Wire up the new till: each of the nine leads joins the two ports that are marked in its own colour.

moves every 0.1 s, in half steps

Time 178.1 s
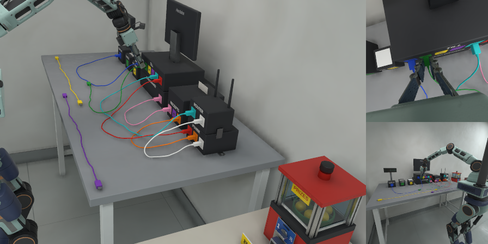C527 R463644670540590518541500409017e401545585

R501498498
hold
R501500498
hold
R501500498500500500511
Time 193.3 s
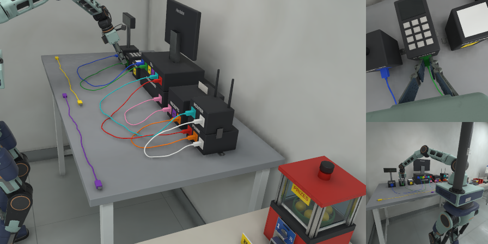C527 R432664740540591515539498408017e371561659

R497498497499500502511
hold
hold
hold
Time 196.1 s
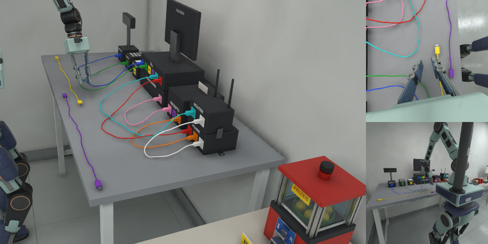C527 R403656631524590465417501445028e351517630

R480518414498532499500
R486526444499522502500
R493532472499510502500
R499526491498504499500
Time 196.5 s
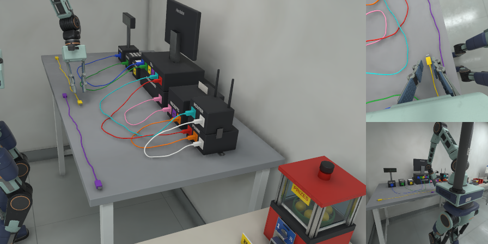C527 R400661621518590461410500457028e354518630

R499516497
hold
hold
hold
R500518500
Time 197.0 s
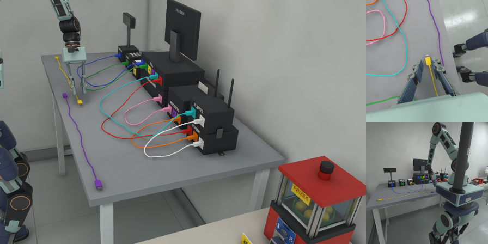C527 R400663620519590460410500457028e355520632

R501534498
R501540498e522526521
R499534497
R499526497
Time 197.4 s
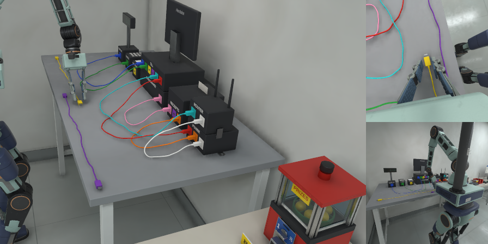C527 R400670620518590460409500457028e359525637

R499516502
hold
hold
R500502500502502501472
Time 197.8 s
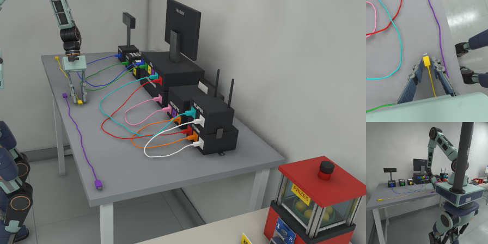C527 R400672620519590460410500457028e359526638

hold
hold
R502502501
hold
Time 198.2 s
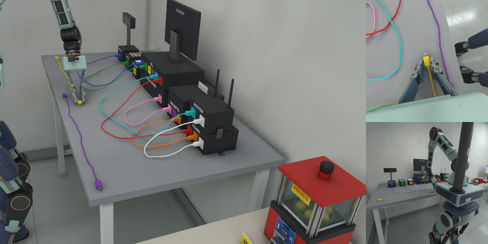C527 R400672620518590461409500458017e360526638

hold
R502498501
R504474501500498500500
R506446502500494500500
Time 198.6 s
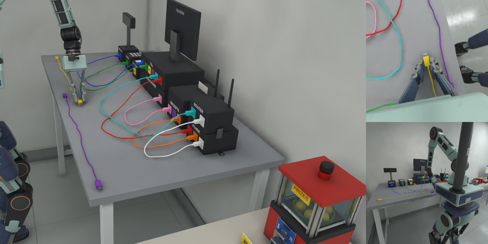C527 R401670620518590461409500458017e359525636

R517438511500484500500
R533446521498472499500
R542458526498466499500
R544468527498462499500
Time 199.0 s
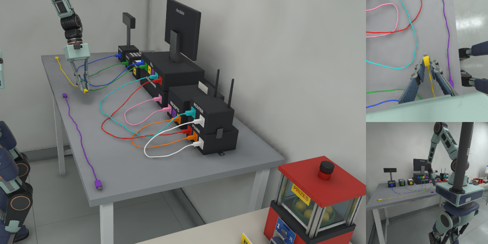C527 R407658624525590465419500441017e353517628

R544472527500462500500
R545472527500462500500
R545472527501462498500
R543472528501464498500
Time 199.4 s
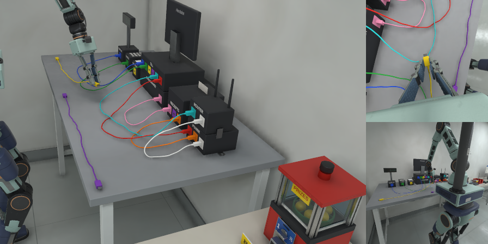C527 R417652630535590474440500420017e352515624

R542472526498464499500
R544472527500462500500
R545472527501462498500
R544472527501464498500
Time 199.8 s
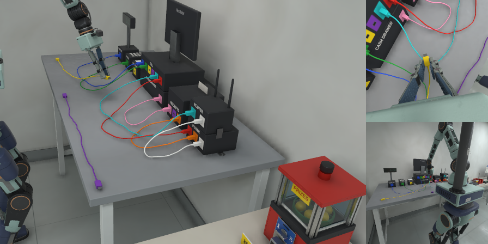C527 R426646636541590484464500407017e352513619

R541472528500464500500
R544470527500462500500
R544472525501462498500
R544474527500462500500
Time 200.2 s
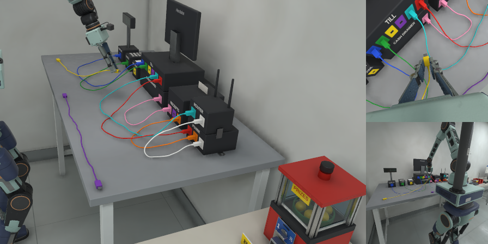C527 R436640642544590497492500400017e354513613

R543478528500462500500
R544484527500462500500
R544494527501462498500
R544504527501462498500
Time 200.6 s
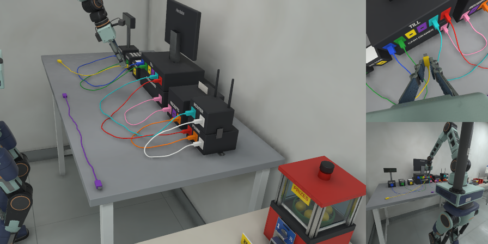C527 R445637648543590509520500402017e361515606

R547514528501464498500
R549524529500470500500e562540469
R544530525500482500500e557540485
R538528518e540534502
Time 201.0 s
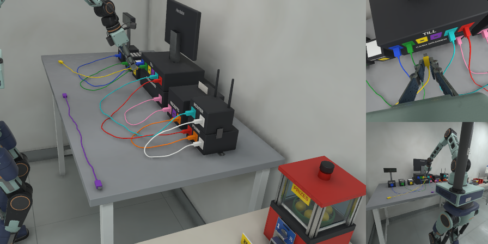C527 R456641654539590518541500409017e374523600

R527516512
R514504507
R507498505
hold
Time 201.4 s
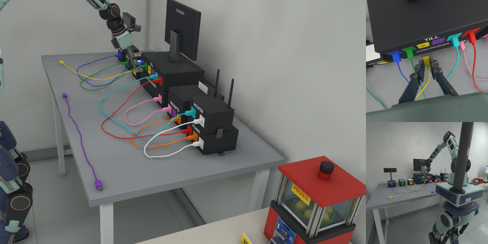C527 R460643656540590518541500409017e377526601

R502500501
hold
hold
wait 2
R511502504
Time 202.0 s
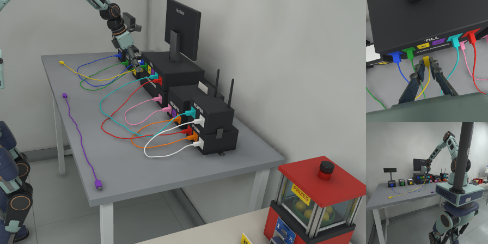C527 R460643656540590518541500409017e377526601

R523504506501498503500
R526504510
R524500509
R518498509
